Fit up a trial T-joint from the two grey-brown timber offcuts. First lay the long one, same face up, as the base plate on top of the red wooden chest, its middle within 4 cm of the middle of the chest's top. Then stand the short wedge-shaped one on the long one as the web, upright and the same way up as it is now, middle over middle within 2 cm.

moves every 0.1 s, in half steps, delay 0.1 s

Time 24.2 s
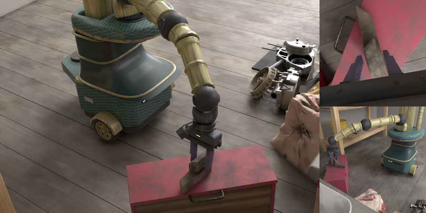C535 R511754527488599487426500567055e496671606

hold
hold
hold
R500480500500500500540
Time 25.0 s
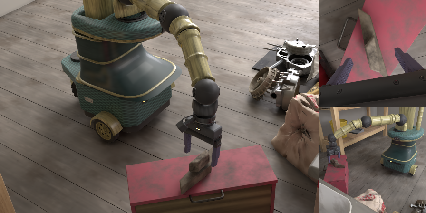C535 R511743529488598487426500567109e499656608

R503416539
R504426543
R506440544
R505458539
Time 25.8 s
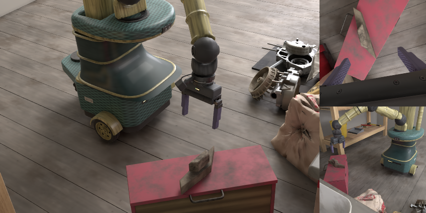C535 R512721542488598487426500567109e504631619

hold
hold
R504498501
R506498500
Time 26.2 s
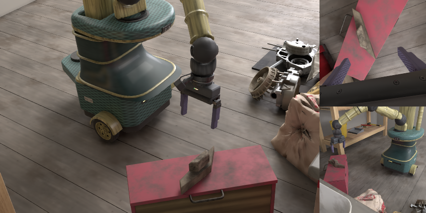C535 R511721542488598487426500567109e503631619

hold
hold
hold
R498500501
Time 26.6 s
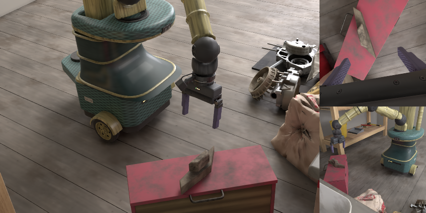C535 R512721542488598487426500567109e504631619

hold
hold
hold
hold
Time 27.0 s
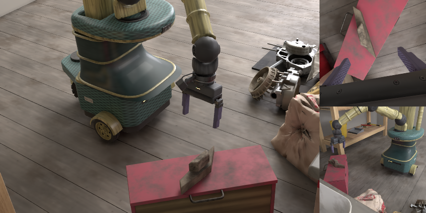C535 R512721543488598487426500567109e504631620

hold
hold
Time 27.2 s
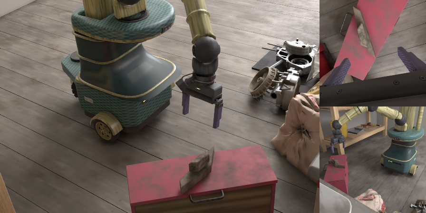C535 R512721543488598487426500567109e504631620

hold
hold
hold
hold
hold
hold
hold
hold
hold
hold
hold
hold
R496498499
hold
R500500500
R504500501
hold
hold
hold
R500500500
hold
R498498501
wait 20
R498500501
R500500500
R502500499
hold
R503500501
R501498502
hold
hold
hold
hold
R497498499
hold
R495500497
hold
hold
hold
hold
hold
hold
hold
hold
hold
hold
hold
hold
hold
hold
hold
hold
hold
hold
hold
R503498501
hold
hold
R497500499
hold
hold
hold
hold
hold
hold
hold
hold
hold
hold
hold
hold
hold
hold
hold
hold
hold
hold
R503498503
R503500501
hold
R496498499
hold
hold
hold
hold
hold
R503500501
hold
hold
hold
hold
hold
R498498501
hold
hold
R504500499
hold
R504500501
hold
hold
hold
hold
R496500499
hold
hold
hold
hold
R500498500
R497498499
hold
hold
hold
hold
hold
hold
hold
R499498503
done
